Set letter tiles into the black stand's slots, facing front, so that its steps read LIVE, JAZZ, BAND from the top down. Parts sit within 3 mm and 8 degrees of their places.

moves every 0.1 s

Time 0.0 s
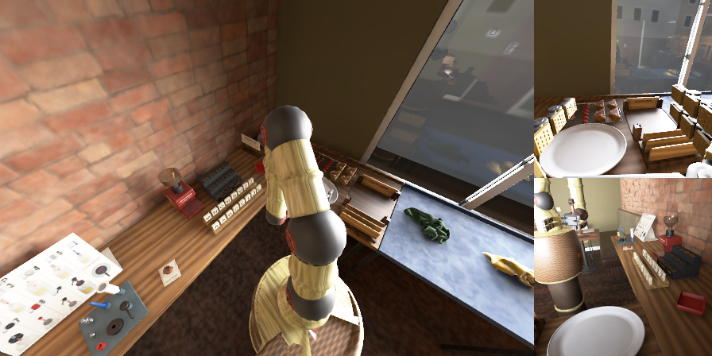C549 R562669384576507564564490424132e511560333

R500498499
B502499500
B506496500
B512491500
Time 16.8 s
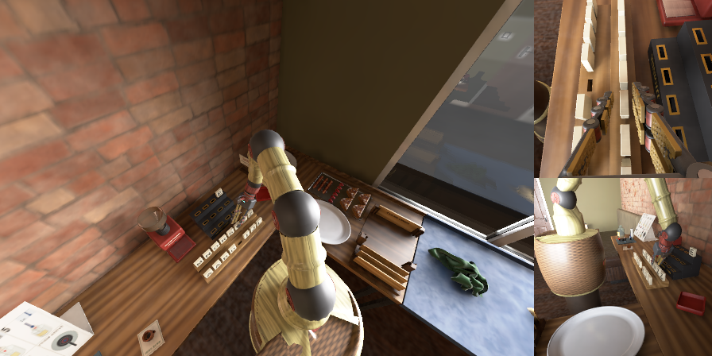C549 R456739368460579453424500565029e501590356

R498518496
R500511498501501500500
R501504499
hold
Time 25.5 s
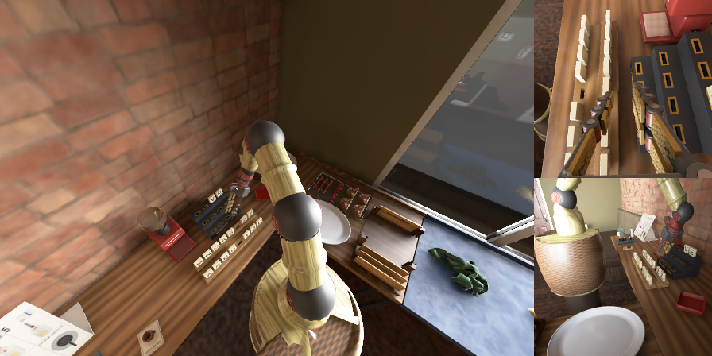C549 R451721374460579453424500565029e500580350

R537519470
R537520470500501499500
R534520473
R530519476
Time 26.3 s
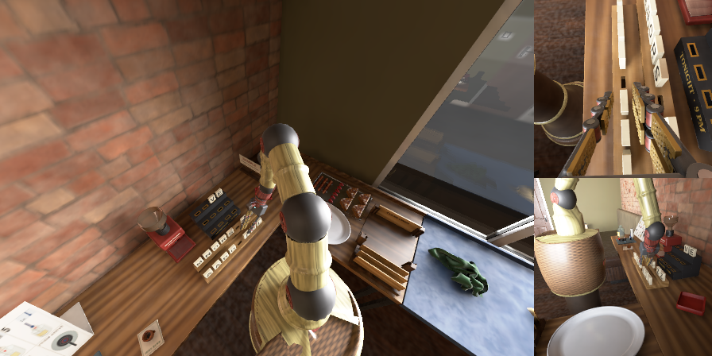C549 R472735358460579454425500566029e510583352

hold
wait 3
R500499498
hold
hold
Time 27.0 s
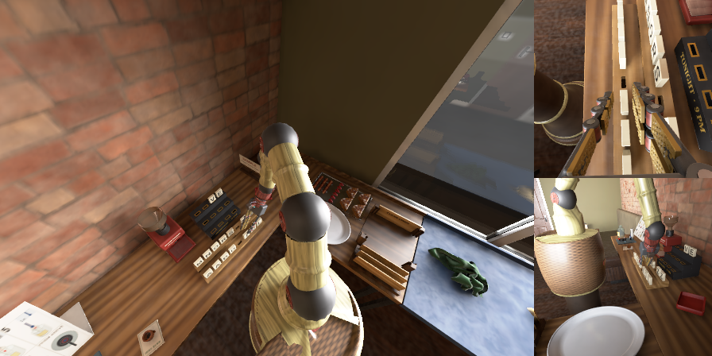C549 R472735358460579454425500566029e510583353

R499499499501500500500
hold
hold
R498507496
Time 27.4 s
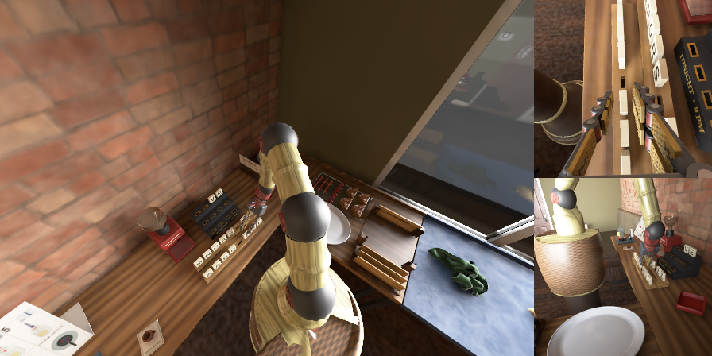C549 R472735358460580455424500566029e509582352

R496516493
R495522493
R496522495
R498518496500500500500
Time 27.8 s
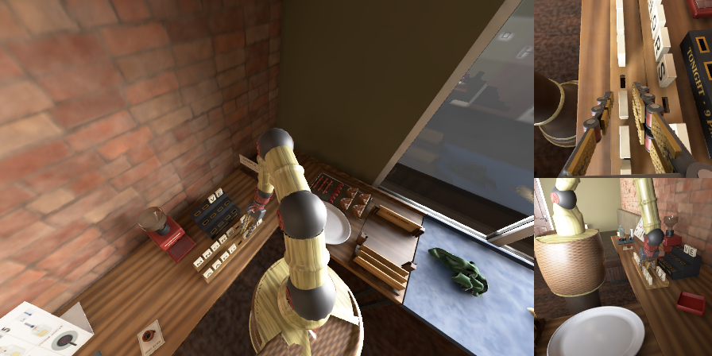C549 R470744356460579454424500565029e507590356

R500511498
R501505499
hold
hold
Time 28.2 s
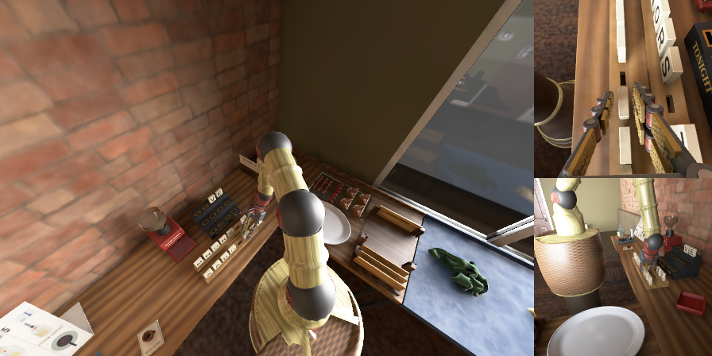C549 R470748355460579454424500565029e506593357

hold
R499498499500500500471
hold
hold
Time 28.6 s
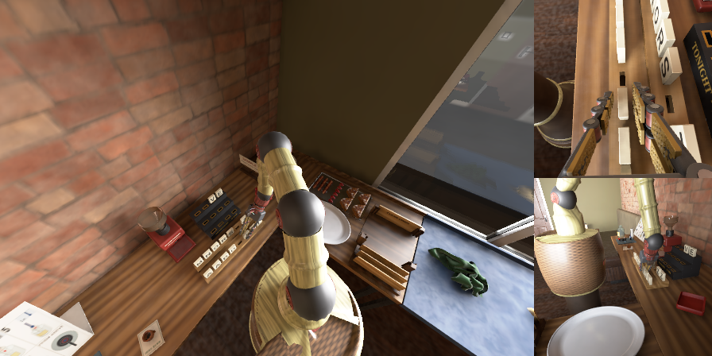C549 R470747355460579454424500565029e506593357

R501499498
hold
hold
hold
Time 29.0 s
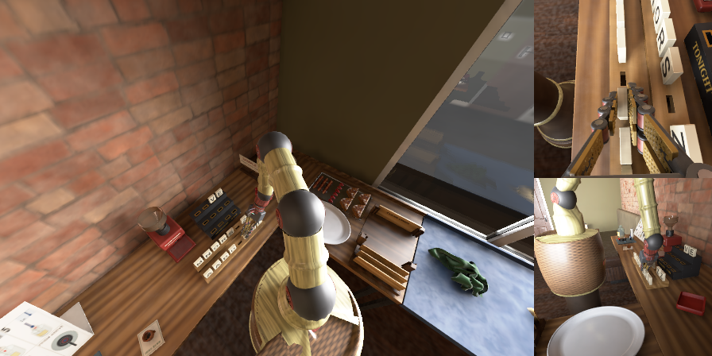C549 R470748355460579454424500565013e506593357

hold
hold
hold
R500494499
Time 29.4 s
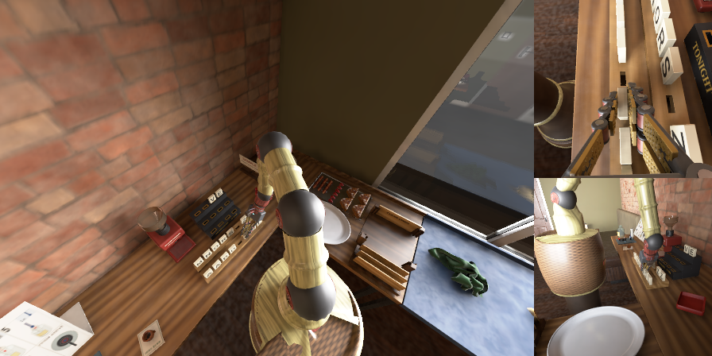C549 R470747355460579454424500565013e506593357

R500488499
R500478499
R500469499
R498461500
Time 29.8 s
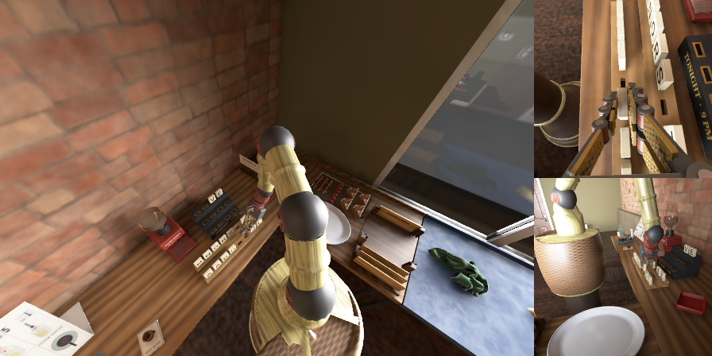C549 R470738355460580455425500566013e507585353

R493454503500499500500
R484453508
R473458513
R464466518499499500500
